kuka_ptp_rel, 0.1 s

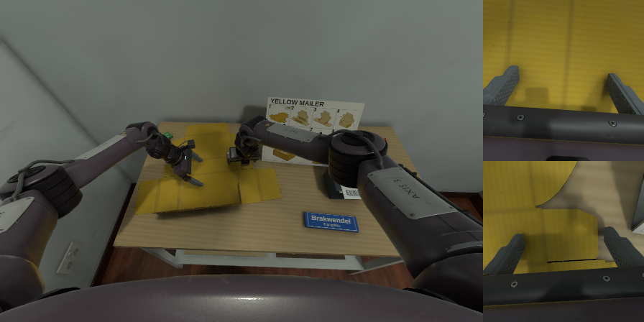R joints 70 3 -103 47 -49 -16 125, 623 -1 24, 34 8 -94, 12 -99 -4, 100. L joints 56 33 -76 52 -58 11 18, 571 175 18, 7 -51 -86, -99 -13 0, 110. Torso joints 797. Base. Head 0 54. Camera 127 1 718, 58 0 -81, 0 -100 0

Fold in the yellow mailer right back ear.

R: PTP_REL {A1 -0.34, A2 -0.53, A3 -0.09, A4 -0.90, A5 0.30, A6 0.15, A7 -0.29}
L: PTP_REL {A1 0.01, A2 -0.03, A3 -0.02, A4 -0.05, A5 -0.01, A6 0.01, A7 0.00}
L: GRIP(110.0)
